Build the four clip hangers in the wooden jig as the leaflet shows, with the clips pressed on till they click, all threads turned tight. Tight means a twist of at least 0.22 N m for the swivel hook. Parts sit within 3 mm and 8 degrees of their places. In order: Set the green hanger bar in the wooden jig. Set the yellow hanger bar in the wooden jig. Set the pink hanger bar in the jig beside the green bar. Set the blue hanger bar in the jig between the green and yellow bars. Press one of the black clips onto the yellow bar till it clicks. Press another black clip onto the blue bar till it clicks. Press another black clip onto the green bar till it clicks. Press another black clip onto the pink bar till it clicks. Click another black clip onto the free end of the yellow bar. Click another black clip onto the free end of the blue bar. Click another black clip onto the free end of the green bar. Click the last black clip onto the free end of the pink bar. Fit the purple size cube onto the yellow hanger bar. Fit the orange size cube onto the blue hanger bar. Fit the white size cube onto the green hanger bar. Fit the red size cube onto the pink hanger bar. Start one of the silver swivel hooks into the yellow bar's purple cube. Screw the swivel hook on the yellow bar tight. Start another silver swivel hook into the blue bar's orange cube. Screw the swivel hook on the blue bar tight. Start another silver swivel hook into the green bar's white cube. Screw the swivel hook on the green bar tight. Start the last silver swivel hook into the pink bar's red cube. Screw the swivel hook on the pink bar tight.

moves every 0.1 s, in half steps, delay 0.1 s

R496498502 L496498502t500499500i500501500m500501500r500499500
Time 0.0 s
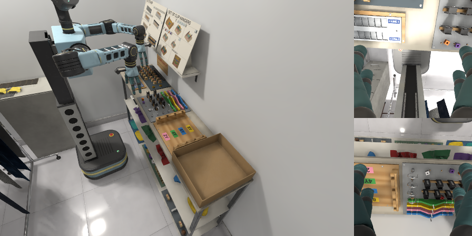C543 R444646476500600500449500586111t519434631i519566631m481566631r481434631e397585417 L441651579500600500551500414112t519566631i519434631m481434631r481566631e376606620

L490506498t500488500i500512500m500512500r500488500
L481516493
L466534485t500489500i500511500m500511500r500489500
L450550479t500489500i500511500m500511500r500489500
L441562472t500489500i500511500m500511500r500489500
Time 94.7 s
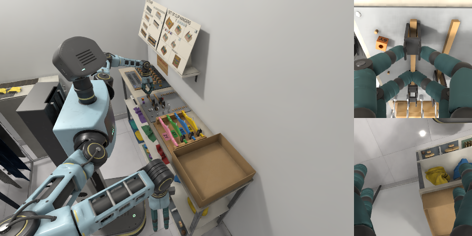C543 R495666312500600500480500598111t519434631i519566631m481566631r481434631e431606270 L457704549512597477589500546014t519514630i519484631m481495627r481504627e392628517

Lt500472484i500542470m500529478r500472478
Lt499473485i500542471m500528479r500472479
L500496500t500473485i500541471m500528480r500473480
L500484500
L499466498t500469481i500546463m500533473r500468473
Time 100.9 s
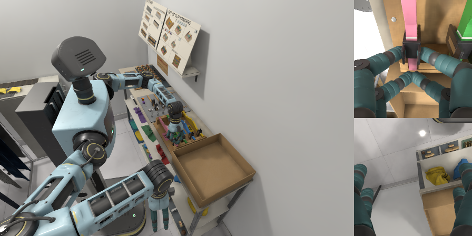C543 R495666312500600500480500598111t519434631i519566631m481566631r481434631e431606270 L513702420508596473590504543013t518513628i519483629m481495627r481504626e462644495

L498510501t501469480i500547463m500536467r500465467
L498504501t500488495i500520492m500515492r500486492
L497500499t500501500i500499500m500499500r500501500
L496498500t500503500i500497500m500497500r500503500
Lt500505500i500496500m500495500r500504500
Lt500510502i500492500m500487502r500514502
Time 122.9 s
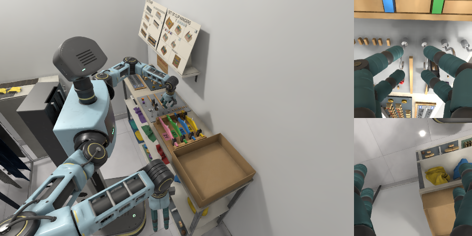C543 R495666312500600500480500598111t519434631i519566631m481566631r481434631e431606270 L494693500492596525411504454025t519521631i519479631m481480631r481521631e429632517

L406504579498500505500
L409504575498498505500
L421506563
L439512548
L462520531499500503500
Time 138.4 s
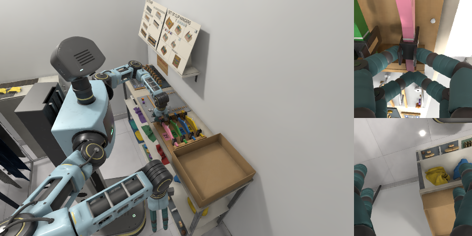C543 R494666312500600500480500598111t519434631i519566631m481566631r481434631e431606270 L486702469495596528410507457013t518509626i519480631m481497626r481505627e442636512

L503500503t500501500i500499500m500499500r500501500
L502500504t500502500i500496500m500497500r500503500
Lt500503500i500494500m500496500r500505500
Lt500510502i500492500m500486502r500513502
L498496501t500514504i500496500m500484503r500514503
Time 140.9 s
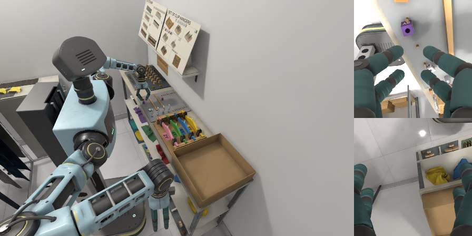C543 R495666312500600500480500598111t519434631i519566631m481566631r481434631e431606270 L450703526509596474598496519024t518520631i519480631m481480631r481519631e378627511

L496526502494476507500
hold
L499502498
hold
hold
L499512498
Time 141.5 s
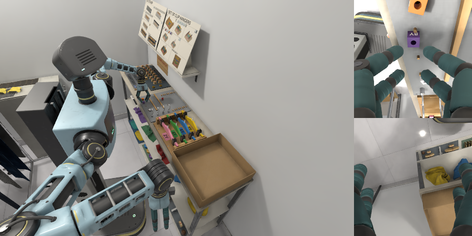C543 R495666312500600500480500598111t519434631i519566631m481566631r481434631e431606270 L449708527510595472594501534024t518520631i519480631m481480631r481519631e380628512

L499522498
L500528500502498499500
L500528500t500495500i500505500m500505500r500496500
L499520498
L499512498t500495500i500505500m500505500r500495500
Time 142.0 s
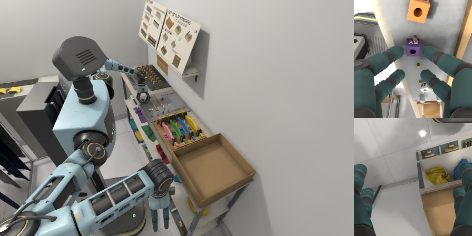C543 R495666312500600500480500598111t519434631i519566631m481566631r481434631e431606270 L450713527510596472594500535020t518518631i519482631m481482631r481518631e381628513

Lt500495500i500505500m500505500r500495500
Lt500491497i500514495m500513495r500487495
Lt500475486i500537476m500536477r500465477
Lt500464473i500549453m500545456r500455456
Lt500469479i500545462m500535469r500465470
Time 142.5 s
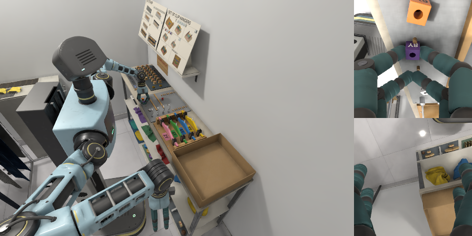C543 R495666312500600500480500598111t519434631i519566631m481566631r481434631e431606270 L450714527510596473594500535010t518512630i519486631m481495627r481505627e382628513

Lt500473483i500543466m500532474r500469475
L497484499i500544465m500532473r500468474
L499466498t500468478i500548454m500537464r500463465
L506446493t501464472i500550444m500540454r500460455
L515436484500498500500t501464471i500551442m500541453r500459454
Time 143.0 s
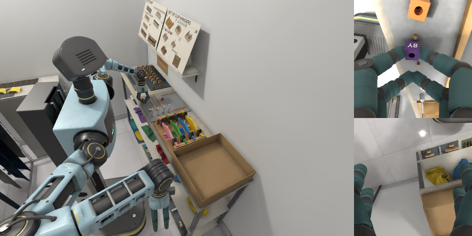C543 R495666312500600500480500598111t519434631i519566631m481566631r481434631e431606270 L450709526510596473594500535009t518512629i519486631m481496627r481504627e380627512

L528436474i500551441m500541452r500459453
L539440464t499464471
L552448451497498499500e518508509
L565456441497496499500
L577466429500496500500t500465472
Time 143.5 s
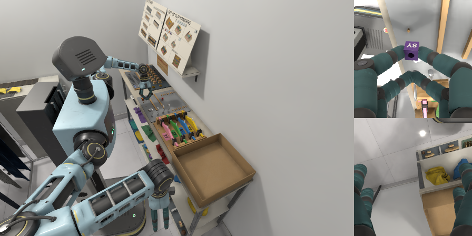C543 R495666312500600500480500598111t519434631i519566631m481566631r481434631e431606270 L460696518511596473593500537009t518511628i519486631m481496627r481504627e382627513

L586474420500496500500
L591478416499496498500
L593482415499494498500
L593484415
L592484413499494498500t500465473i500551439
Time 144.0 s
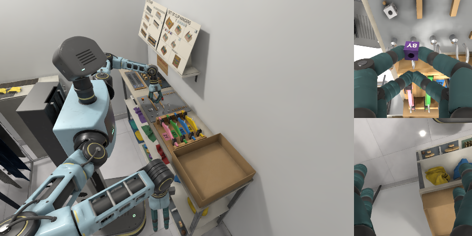C543 R495666312500600500480500598111t519434631i519566631m481566631r481434631e431606270 L478692502512596474592500540009t518511628i519486631m481496627r481504627e394628518

L593484415
L592484413499496498500
L593484415499496498500
L593484415499494498500
L597484420e613496476
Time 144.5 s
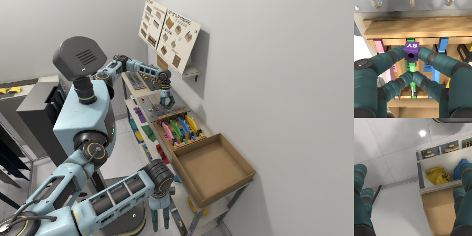C543 R495666312500600500480500598111t519434631i519566631m481566631r481434631e431606270 L500689483512596474590500543009t518511628i519486631m481496627r481504627e418631519

L600484425501494497500e614492465
L606482433e611494455
L610482442499494498500
L613484454
L611486464499496498500
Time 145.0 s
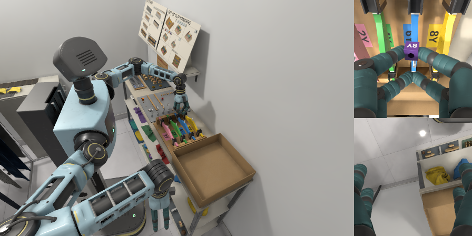C543 R495666312500600500480500598111t519434631i519566631m481566631r481434631e431606270 L527685466513596474588501547009t518511628i519486631m481496627r481504627e448630508

L596492473499496498500t501465474
L576500482
L547512491501496497500
L522520499
L506516504
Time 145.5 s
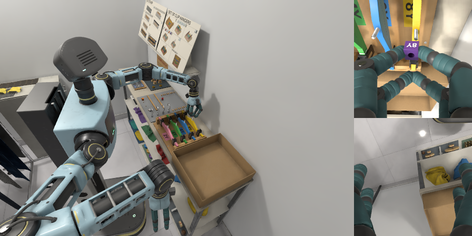C543 R495666312500600500480500598111t519434631i519566631m481566631r481434631e431606270 L543686462514596474587501549009t519511628i519486631m481496627r481504627e461631497

L500508504
hold
Lt499466475i500550438
hold
hold
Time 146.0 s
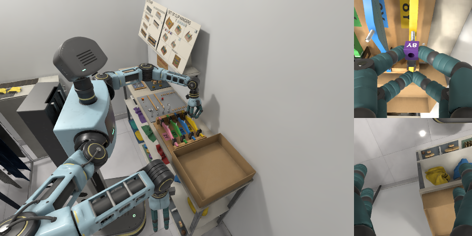C543 R495666312500600500480500598111t519434631i519566631m481566631r481434631e431606270 L543687462514596474587500549009t519511629i519486631m481496627r481504627e461632497

hold
L497498503
hold
hold
L496500502
hold
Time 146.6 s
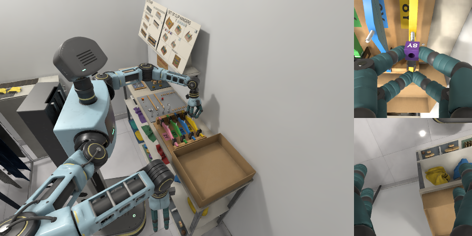C543 R495666312500600500480500598111t519434631i519566631m481566631r481434631e431606270 L543687463514596474587500549009t519511629i519486631m481496627r481504627e461632497

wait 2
L498500501499500503500
L498506501497500503500
L498510501496500506500
L498512501
L498512501
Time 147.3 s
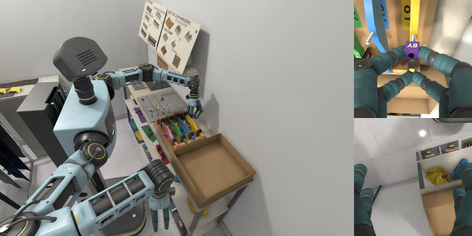C543 R495666312500600500480500598111t519434631i519566631m481566631r481434631e431606270 L543688463512595473587503549009t519511629i519486631m481496627r481504627e462632497

L498512501
L498512501t500465476i500550437
L498512501
L498512501
L498512501
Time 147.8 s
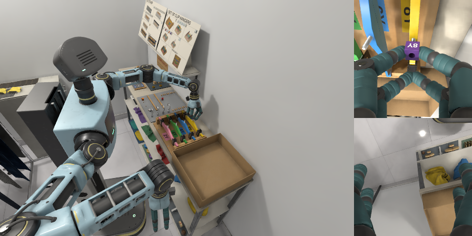C543 R495666312500600500480500598111t519434631i519566631m481566631r481434631e431606270 L543691463511595473587504549009t519512629i519487631m481496627r481504627e462634496

L496512502
L496512502
L498510501
L498506501
hold
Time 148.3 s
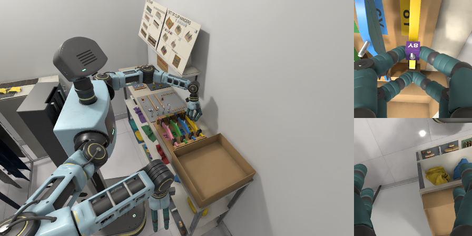C543 R495666312500600500480500598111t519434631i519566631m481566631r481434631e431606270 L543694463511596473587504549009t519512629i519487630m481496627r481504627e462635496

hold
hold
L498500501t500476487i500540468m500531475r500470475
L498502501t500496499i500508497m500506497r500494497
Lt500502500i500498500m500498500r500502500
Lt500503500i500496500m500496500r500504500
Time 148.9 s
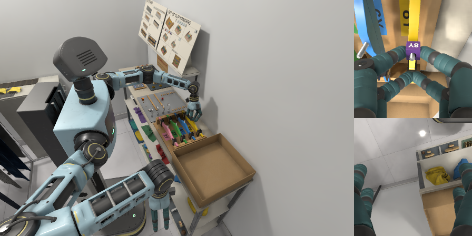C543 R495666312500600500480500598111t519434631i519566631m481566631r481434631e431606270 L543695463511596473587504549012t519514630i519486630m481495627r481506627e462635496

Lt500507500i500493500m500490501r500509501
Lt500509500i500492500m500488502r500511502
L498484501t500506501i500494500m500488503r500512503
L496466502t500499501i500500501m500495502r500506503
L492446502499502498500i500502500m500498502r500503502
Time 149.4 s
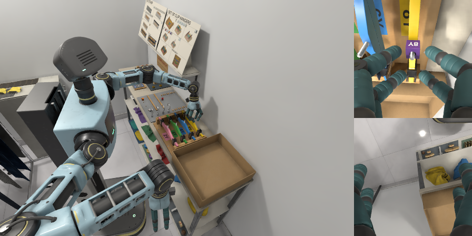C543 R495666312500600500480500598111t519434631i519566631m481566631r481434631e431606270 L543693463511596473587504549029t519523630i519478631m481482630r481518629e462635496

L482438504501504497500t500497500m500499501
L461444507502506499500
L442458512502506499500i500501500r500501500
L415480517502508499500
L398498523501510497500
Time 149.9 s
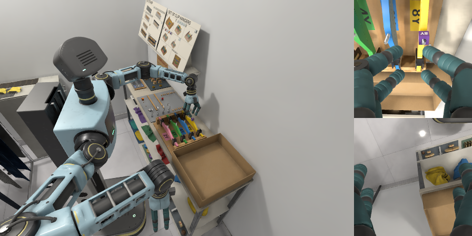C543 R495666312500600500480500598111t519434631i519566631m481566631r481434631e431606270 L536682464512596473589502546023t519519631i519480631m481481631r481519631e458630501

L387512533501510497500
L383518543499510498500
L387520557500512500500
L392522568499512503500
L399522578499512503500
